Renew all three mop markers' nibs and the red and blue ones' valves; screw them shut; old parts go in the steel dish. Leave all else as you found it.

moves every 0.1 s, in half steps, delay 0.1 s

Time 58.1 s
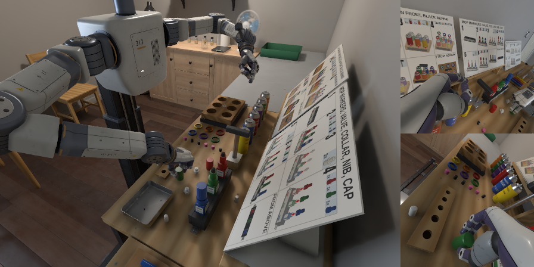C537 R477637379501600499560500580020t515527624i524562625m506563624r490543555l478542550e402548327 L537576451444564448432500573000t533422595i528390621m505460564r491462559l478463555e520543572

R500502500t500499500i500501500m501501500
R500500500500498500500t500497500i500503500m501503500
Rt500496500i500505500m500505500
R500500500t501494500i500509500m500509501r500498504l500499503
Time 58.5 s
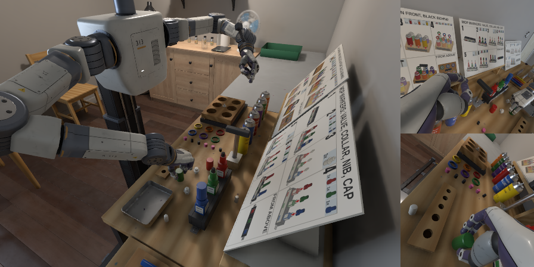C537 R478638379501600499560500580025t514524625i524564625m507564625r490543555l478542550e402548327 L537576451444564448432500573000t533422595i528390621m505460564r491462559l478463555e520542572

Rt501497500i500507500m500506501r500499503
Rt500499500r500498506l501498506
R500490500t500501500r500499504l501499503
R500470500
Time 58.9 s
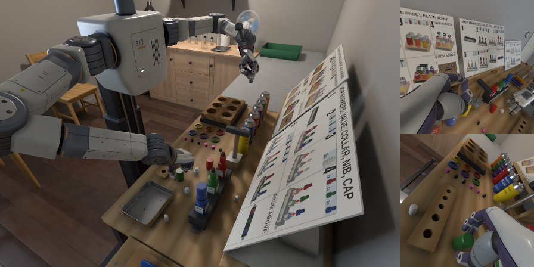C537 R478638379501600499560500580037t515520625i524573625m507572626r490541561l478540555e402548327 L537576451444564448432500574000t533422595i528390621m505460564r491462559l478463555e520542572

R502450499500512500500r500500502l500500502
R502440496500534500500r500500502
R505440489500556500500r500500502
R507444483500570500500r500500502l501500502
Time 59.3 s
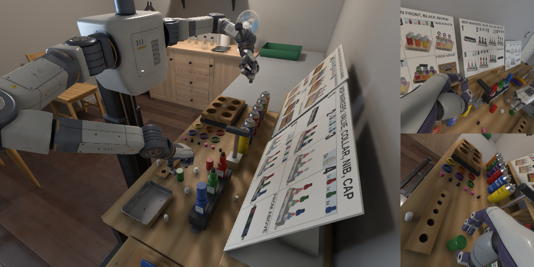C537 R478630379501600499567500574036t515521625i524573625m507572626r490541563l478539557e397545327 L537576451444564448432500574000t533422595i528390621m505460564r491462559l478463555e520542572

R511448478500576500500r500500502
R515452473501582502500
R519454467501588502500
R521456464500594500500
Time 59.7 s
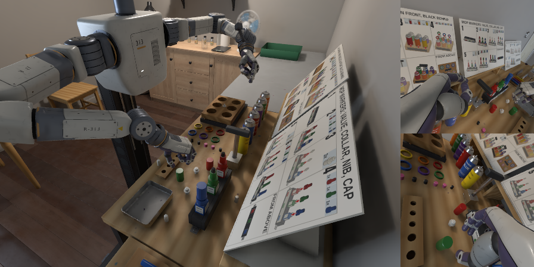C537 R480619375500600499594500534036t515521625i524573625m507572626r490541566l479539559e389544329 L537576451444564448432500574000t533422595i528390621m505460564r491462559l478463555e520542572

R523456460499600498500
R524458457499604498500
R524462454500604500500e577494488
R525466456500604500500e594490488
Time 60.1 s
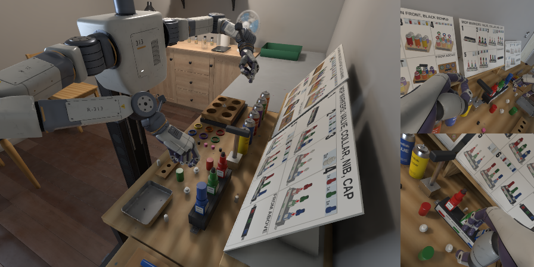C537 R484611367500600499595500469036t515521625i524573625m507572626r490541566l479539559e393545328 L537576451444564448432500573000t533422595i528390621m505460564r491462559l478463555e520542572

R526468453500604500500e606488495
R526470453501604502500e607488499
R526472450500604503500
R528474446500606503500
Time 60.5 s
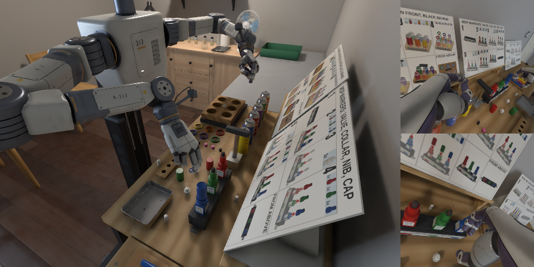C537 R489603357501600500547500412036t515521625i524573625m507572626r490541566l479539559e415542327 L537576451444564448432500574000t533422595i528390621m505460564r491462559l478463555e520542572

R529480443500604503500e591488515 Le502500499
R530488442501600502500e583462518
R531494439501596502500e575442521
R525504451500578503500e564448521
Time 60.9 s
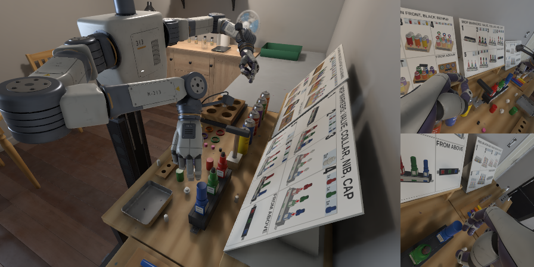C537 R494600347501600500488500401036t515521625i524573625m507572626r490541566l479539559e427540329 L537576451444564448432500574000t533422595i528390621m505460564r491462559l478463555e520542572

R516514467498556501500e547466518
R507516485498532501500e531482513
hold
hold
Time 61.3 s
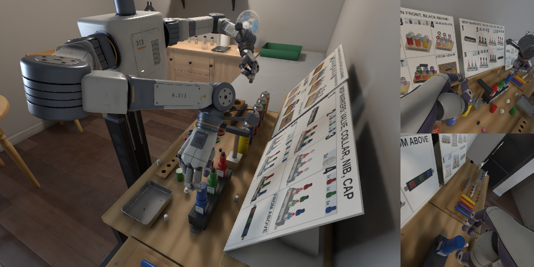C537 R498602340500600500449500414036t515521625i524573625m507572626r490541566l479539559e437532332 L537576451444564448432500574000t533422595i528390621m505460564r491462559l478463555e520542572

hold
R501514502
R501526502
R501534502
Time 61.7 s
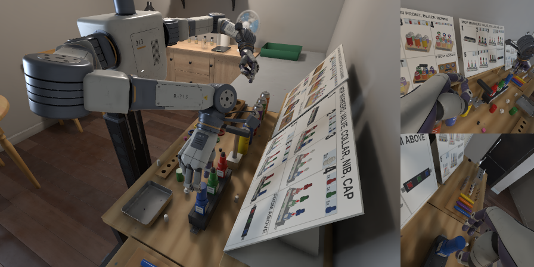C537 R498603340500600500447500415036t515521625i524573625m507572626r490541566l479539559e438532332 L537576451444564448432500574000t533422595i528390621m505460564r491462559l478463555e520542572

R500530500
R500526500
R500518500
R500510500
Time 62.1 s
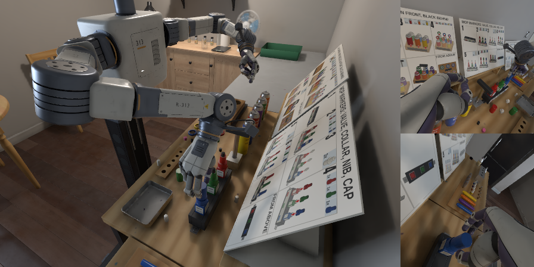C537 R498609340500600500448500415036t515521625i524573625m507572626r490541566l479539559e439535333 L537576451444564448432500574000t533422595i528390621m505460564r491462559l478463555e520542572

Rt500506500i499495500m500494500
hold
Rt500505500i500495500m500494500
R500500500500498500500t500505500i500495500m500494500
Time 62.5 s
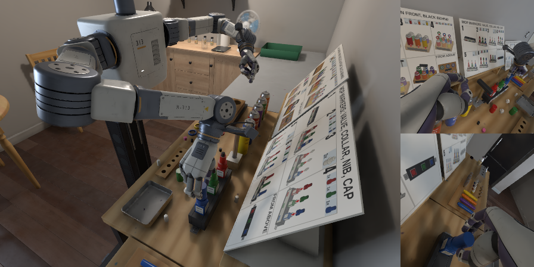C537 R498610340500600500448500415028t515525625i524569625m507567626r490541566l479539559e439536333 L537576451444564448432500573000t533422595i528390621m505460564r491462559l478463555e520542572

Rt500502500i500495500m500499500
Rt500500499i500495500
R500502500500494500500t500506498i500498499m499496498
R500502500500472500500t501513497i499496499m499492498r500500498l500500498
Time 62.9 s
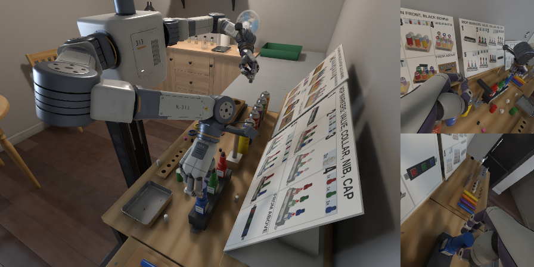C537 R498610340500600500448500414024t515526625i524565626m507566626r490541566l479539559e439536333 L537576451444564448432500574000t533422595i528390621m505460564r491462559l478463555e520542572

R500500500500446500500t501515497m499493498r500500497e469486490
R498500501502418499500i499495499r500500497l501500497
R500500500502400499500i499494498m500493497r500500497
R499500498500388500500t500514496i499492497m500492497r500500497l501500498e405490479
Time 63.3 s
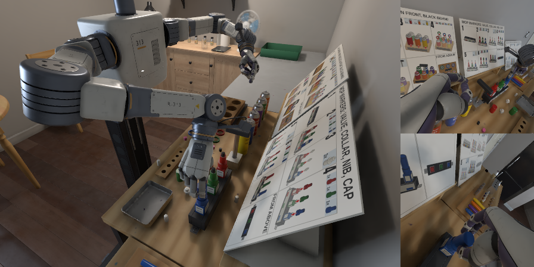C537 R498610340500600500477500403021t516529624i524566626m506564626r490541563l479539557e433534331 L537576451444564448432500574000t533422595i528390621m505460564r491462559l478463555e520542572

R500500500500386500500t500516495r500500497l500500498
R498500501500386500500t500517495i499492498m500491497r500500497l500500498
R498500501502386499500l500500498e388510493
R500500500500390497500r500501497l500501498
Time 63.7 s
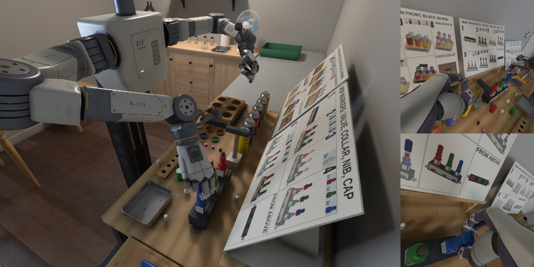C537 R498610340499600500550501414020t516529624i524565625m506564626r490540560l479539554e414533327 L537576451444564448432500573000t533422595i528390621m505460564r491462559l478463555e520543572

R500500500502396499500m500491496l500501498
R499500498502408499500
R500500497502422499500e466496504
R500500497502430499500r499501499l500501499
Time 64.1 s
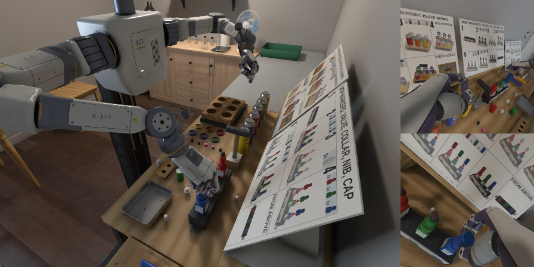C537 R497610340499600500594501466020t516529624i524565625m506564625r490541557l479540552e399535327 L537576451444564448432500573000t533422595i528390621m505460564r491462559l478463555e520542572

R502500499502434499500e496502501
R500500497502432499500e502516499
R500500497500432500500
R499500498500432500500
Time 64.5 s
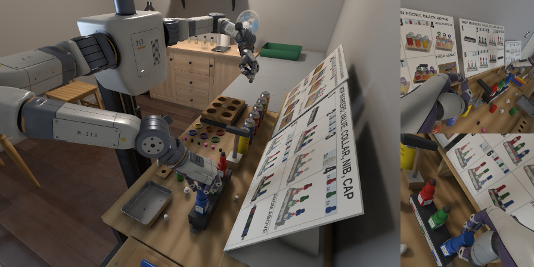C537 R498610340499600500599501512020t516529624i524565625m506564625r490542556l478541551e397535328 L537576451444564448432500573000t533422595i528390621m505460564r491462559l478463555e520542572

R501500502500424500500
R501500502502414499500
R501500502502404499500t499517495r500501500
R500500500502396499500e582510499
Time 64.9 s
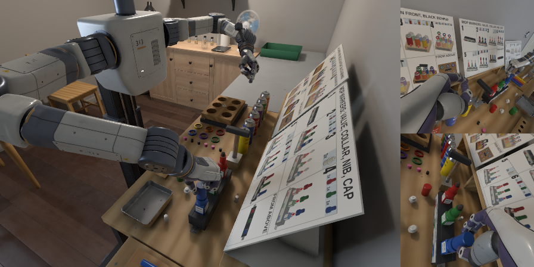C537 R497610340499600500581501558020t516529624i524565625m506564625r490542556l478541551e402538327 L537576451444564448432500573000t533422595i528390621m505460564r491462559l478463555e520542572

R501500502500388500500
R503500500500384500500
R501500502500384500500e609504517
R500500500500386500500
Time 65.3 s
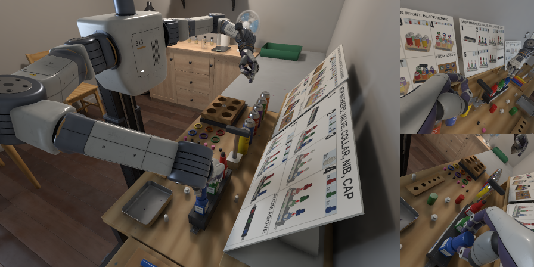C537 R498610340500600500522500598020t515529624i524565625m506564625r490543556l478541551e419540327 L537576451444564448432500573000t533422595i528390621m505460564r491462559l478463555e520542572

R500500500498384501500
R500500500498384501500e587494530
R500500500498392501500
R500500497497408502500
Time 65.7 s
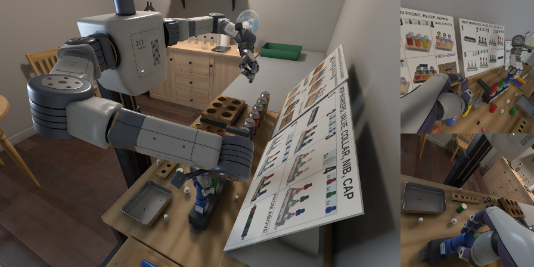C537 R498610340501600501448499586020t515529624i524565625m506564625r490543556l478541551e437541332 L537576451444564448432500574000t533422595i528390621m505460564r491462559l478463555e520542572

R500498497497434502500
R499494498497466500500
R499488498
R499480498
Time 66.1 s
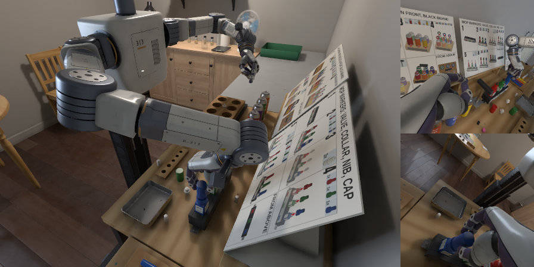C537 R498609340500600501415500553020t515529624i524565625m506564625r490543556l478541551e445540335 L537576451444564448432500574000t533422595i528390621m505460564r491462559l478463555e520542572

R499474498498500501500e500484500
R500468500e498476501
R500470500e498478501
R500476500e497490500
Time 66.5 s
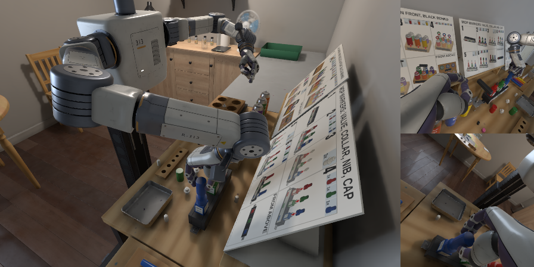C537 R498605340500600500415500552020t515529624i524565625m506564625r490543556l478541551e444537335 L537576451444564448432500574000t533422595i528390621m505460564r491462559l478463555e520542572

R500486500
R500494500
hold
hold
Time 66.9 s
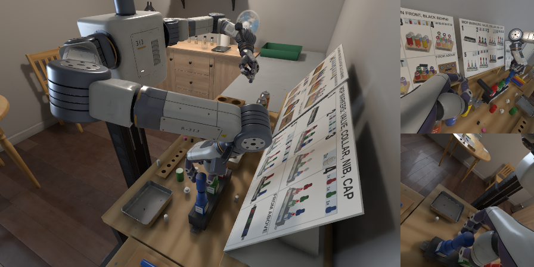C537 R498601340500600500415500553020t515529624i524565625m506564625r490543556l478541551e444535335 L537576451444564448432500573000t533422595i528390621m505460564r491462559l478463555e520542572

hold
R499482498500506500500
R497468495500514500500
R489474488500528500500
R478498479500544500500
